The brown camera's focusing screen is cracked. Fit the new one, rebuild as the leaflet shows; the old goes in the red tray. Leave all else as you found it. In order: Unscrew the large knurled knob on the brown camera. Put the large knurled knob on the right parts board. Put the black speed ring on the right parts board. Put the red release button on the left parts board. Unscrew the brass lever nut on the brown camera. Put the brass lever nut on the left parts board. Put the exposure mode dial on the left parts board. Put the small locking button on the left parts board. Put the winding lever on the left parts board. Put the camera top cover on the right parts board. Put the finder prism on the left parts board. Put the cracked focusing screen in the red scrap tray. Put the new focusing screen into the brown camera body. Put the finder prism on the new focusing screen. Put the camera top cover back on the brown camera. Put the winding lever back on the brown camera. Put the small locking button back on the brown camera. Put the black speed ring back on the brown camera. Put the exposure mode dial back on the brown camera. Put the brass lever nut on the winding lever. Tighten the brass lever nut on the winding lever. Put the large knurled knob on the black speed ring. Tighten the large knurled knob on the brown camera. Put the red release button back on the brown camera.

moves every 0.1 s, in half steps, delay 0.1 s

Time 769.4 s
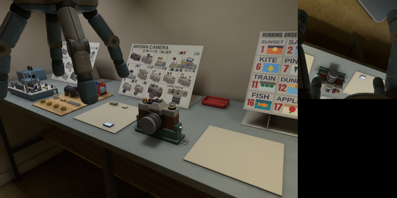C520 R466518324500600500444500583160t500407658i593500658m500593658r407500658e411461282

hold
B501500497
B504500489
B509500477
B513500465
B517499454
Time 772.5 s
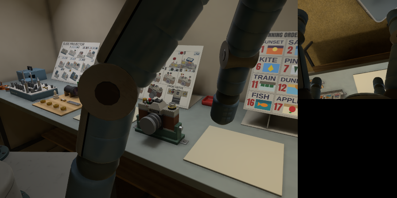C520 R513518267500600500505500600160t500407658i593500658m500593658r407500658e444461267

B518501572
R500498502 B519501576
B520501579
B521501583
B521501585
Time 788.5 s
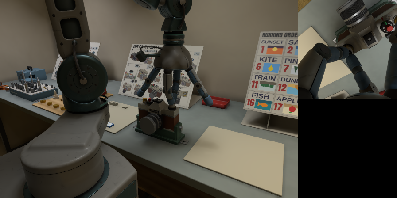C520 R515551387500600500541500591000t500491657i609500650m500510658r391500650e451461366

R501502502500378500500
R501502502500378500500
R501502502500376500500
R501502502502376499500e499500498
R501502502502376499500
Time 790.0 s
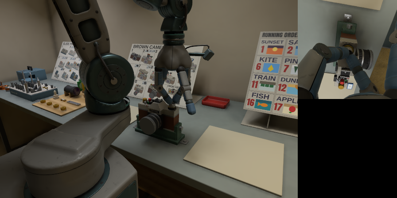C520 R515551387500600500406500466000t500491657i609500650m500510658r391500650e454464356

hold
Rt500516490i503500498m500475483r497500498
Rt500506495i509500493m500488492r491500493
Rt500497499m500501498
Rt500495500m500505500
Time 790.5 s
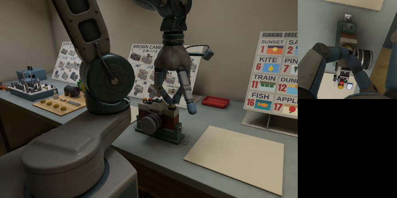C520 R515551387500600500406500466001t500490657i614500647m500510657r386500647e454464356

R501500502500500500500t500494501i506500495r494500495
R501500502500502500500t500496501i505500495m500506501r495500495
R500498500500536500500i505500495r495500495
R500496500500584500500i504500496m500503501r496500496
R500496500500614500500m500500501
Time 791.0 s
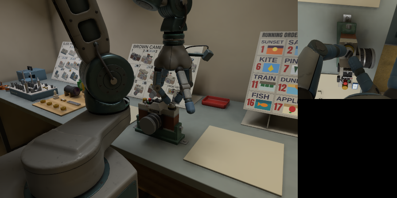C520 R515551388500600500401500483012t500485657i622500640m500516657r378500640e454463357

R500498500500622500500m500499500
R500498500500622500500m500498500
R500498500500622500500
R500500500500622500500
R500500500500624500500
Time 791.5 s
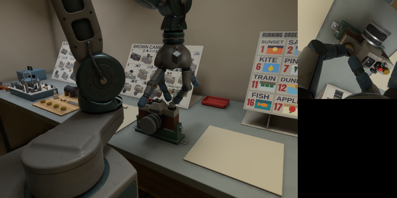C520 R515551388500600500441500581011t500485657i624500638m500515658r376500638e452462361

R500500500502624499500
R500500500502622499500
R500500500500622500500
R502500499501622502500
R502500499500622500500
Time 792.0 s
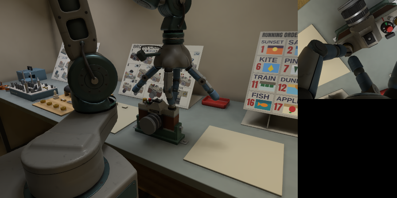C520 R515551388500600500537500593010t500485657i624500638m500515658r376500638e451462364

R500500500500622500500
R500500500502624499500
R500500500502624499500
R500500500500622500500
R500500500500622500500
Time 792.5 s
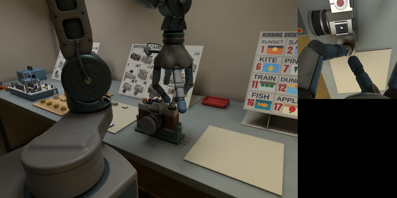C520 R515551387500600500600500495010t500485657i624500638m500515658r376500638e451461365

R500502500502622499500
R500502500502622499500
R500502500501622502500
R500504500500622500500t500502500m500497500
R500504500500588500500t500504500m500495500
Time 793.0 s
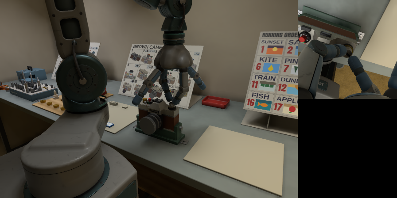C520 R515551388500600500540500408010t500485657i624500638m500515658r376500638e451461366

R500502500502540499500t500504500m500494500
R500500500t500505500m500494499
Rt500505500m500493499
Rt500505500
Rt500503498m500494497
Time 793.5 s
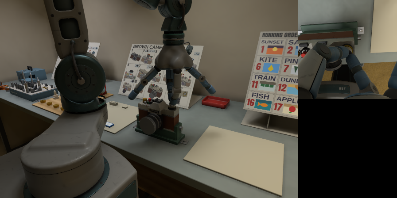C520 R515551387500600500512500401000t500490658i624500638m500510658r376500638e451461366

Rt500508495i497500503m500486492r503500503
R500504500498496501500t500512491i494500505m500479486r506500505
R500504500500462500500t500514491i493500506m500478485r507500506
R498504501500414500500i493500505r507500505
R498502501500384500500i493500505r507500505
R500502500498376501500i493500505r507500505
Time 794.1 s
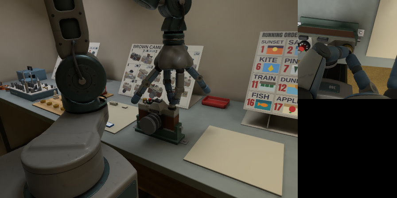C520 R515551387501600500539500408000t500490657i617500644m500509658r383500644e451461366

R500502500498374501500t500514492i493500505m500478486r507500505e502498503
R500502500500374503500i493500505r507500505
R500502500500374500500i493500504r507500504
R500502500500376500500i493500504r507500504
R502502499500376500500i492500504r508500504
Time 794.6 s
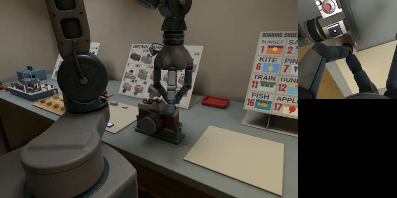C520 R515551388500600500600500495000t500490657i607500651m500509658r393500651e451461366

R502502499498376501500
R502502499498376501500i494500503r506500503
R502502499500376500500
R502502499500376500500
R503502500499376498500
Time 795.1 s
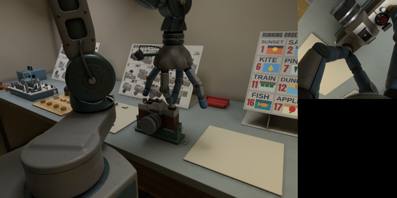C520 R515551388500600500548500588000t500490657i598500655m500509658r402500655e451461364

R504502499499376498500e503502495
R504502499500376500500
R503502500500376500500
R504502502500376500500
R504502502500376497500
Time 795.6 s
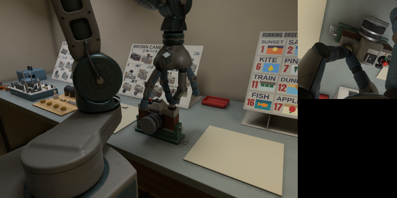C520 R515551387499600500442500581000t500490657i598500656m500509658r402500656e452462362

R504502502502376499500
R504502502502376499500e506504485
R502502503500378500500
R502502503500412497500
R502502503502458499500
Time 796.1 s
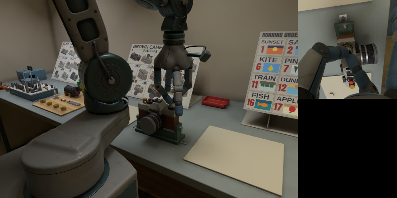C520 R515551387499600500401499484000t500490657i598500656m500509658r402500656e454463357

hold
hold
R501500502500500500500
hold
hold
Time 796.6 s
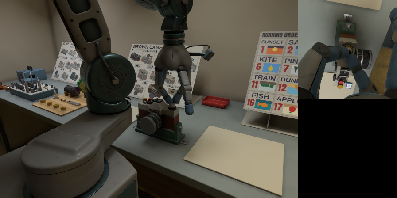C520 R515551387499600500406499466000t500490657i597500656m500509658r403500656e455463356

hold
hold
R500500500500500500500
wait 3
Rt500513493i501500500m500479487r499500500
Rt500507495i510500495m500488492r490500495
Rt500500499i518500489m500499498r482500489
Rt500496500i524500484m500505499r476500484
Rt500495501i517500488m500506500r483500488
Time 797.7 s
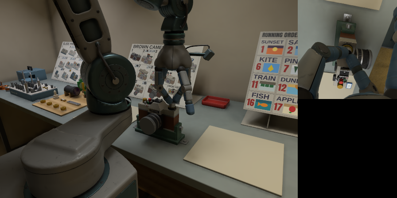C520 R515551387499600499406499466001t500490657i605500652m500509657r395500652e455463356

Ri510500492r490500492
R500500500502518499500i505500496r495500496
R501498502500564497500t500501500m500501500
R500498503499604498500t500501500
R500498503500622500500
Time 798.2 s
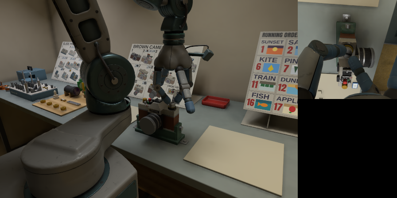C520 R515551387500600500401500485011t500485658i624500638m500515657r376500638e454463357

R501498502500624500500
R500498500500622500500
R500500500500622500500
R500500500500622500500
R500500500500624500500
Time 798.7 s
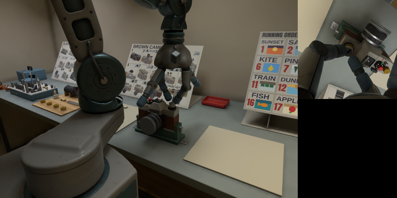C520 R515551388500600500443500582010t500486658i624500638m500515657r376500638e452462361

R502500499502624499500
R500500500502622499500
R500500500500622500500
R500500500500622500500
R502500499500622500500
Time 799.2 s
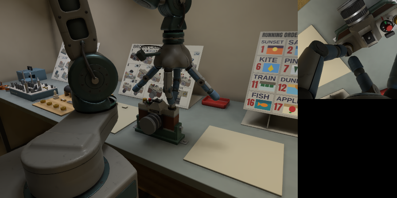C520 R515551388500600500549500587010t500486658i624500638m500515657r376500638e451461364

R500500500500622500500
R500500500502624499500
R500500500502624499500
R500500500502622499500
R500500500501622502500
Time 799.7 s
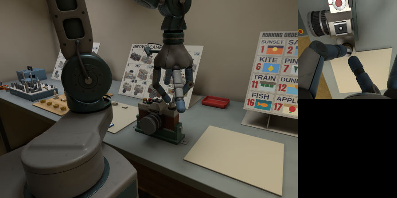C520 R515551388500600500600500493010t500486658i624500638m500515657r376500638e451461365

R500502500501622502500
R500502500500622500500
R500504500499622498500
R499504498502604499500t500505500m500496500
R500502500502558499500
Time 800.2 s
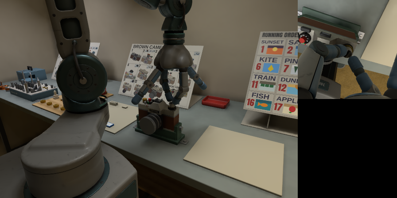C520 R515551388500600499538499407010t500486658i624500638m500515657r376500638e451461366

R500500500500520500500t500501499m500496500
Rt500499499m500495500
R502502499500498500500m500495500
Rm500495500
Rt500502499m500497498
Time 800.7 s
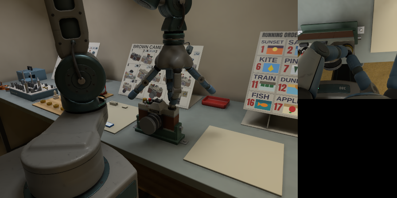C520 R515551387500600500512500401004t500488657i624500638m500510658r376500638e451461366

Rt500508496i497500502m500489493r503500502
R500504503500480500500t500513493i494500505m500482488r506500505
R500502503500434500500t500513493i493500506m500479487r507500506
R498502501500394500500i493500505r507500505
R500502500501376502500i493500505r507500505
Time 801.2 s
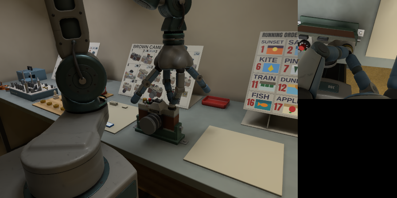C520 R515551387500600500540499409001t500490656i619500643m500509657r381500643e451461366

R500502500501374502500i493500505r507500505e502500503
R500502500498374501500i493500505r507500505
R500502500499374498500i493500505r507500505
R500502500500376500500i493500504r507500504
R500502500498376501500i493500504r507500504
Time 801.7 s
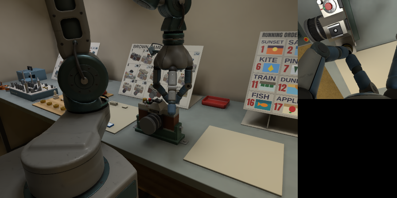C520 R515551388501600500600499497000t500489656i608500650m500509657r392500650e451461366

R502502499498376501500i492500504r508500504
R502502499500376500500
R502502499500376500500i494500503r506500503
R502502499500376500500
R502502499500376500500
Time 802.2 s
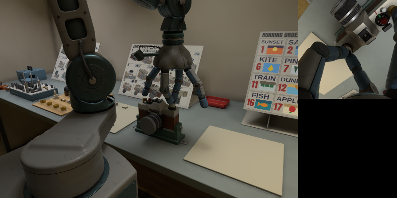C520 R515551388500600500546500589000t500489656i599500655m500509657r401500655e451461364

R504502499499374498500e503500498
R504502499499374498500
R503502500499376498500
R504502499500376500500
R504502502500376500500
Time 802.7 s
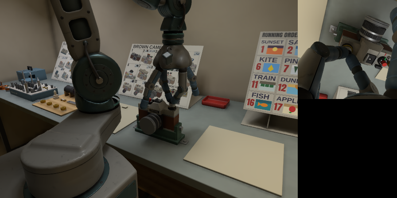C520 R515551387500600500440500580000t500489656i598500655m500509657r402500655e452462362

R504502502500376500500
R504502502502374499500
R504502502502374499500
R502502503502394499500
R502502503502440499500
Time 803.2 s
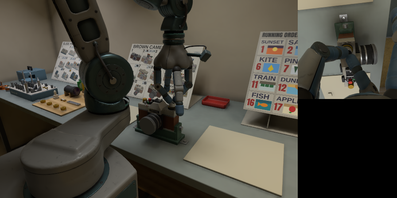C520 R515551387499600500402499482000t500490656i598500655m500509657r402500655e454463357

hold
hold
R501500502500500500500
hold
hold
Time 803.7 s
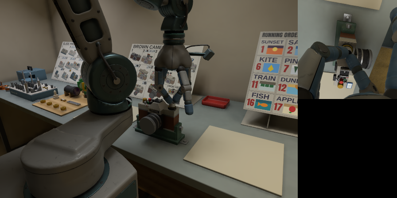C520 R515551387499600500406499467000t500490656i598500655m500509657r402500655e455464355

hold
R500500500500500500500
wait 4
Rt500512494i502500499m500481488r498500499
Rt500506497i511500494m500489493r489500494
Rt500499500i520500488m500501498r480500488
Rt500496501i519500488m500505500r481500488
Rt500495501i514500490m500506500r486500490
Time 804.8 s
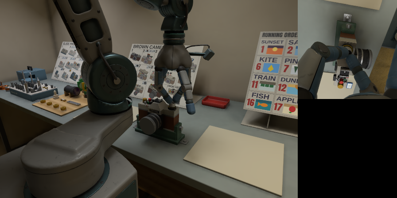C520 R515551387499600500406499467001t500489656i611500648m500510657r389500648e455464355

Ri510500492m500505501r490500492
R501500502502520499500t500499500i507500494r493500494
R501498502500564497500
R501496502499600498500
R501496502500614500500
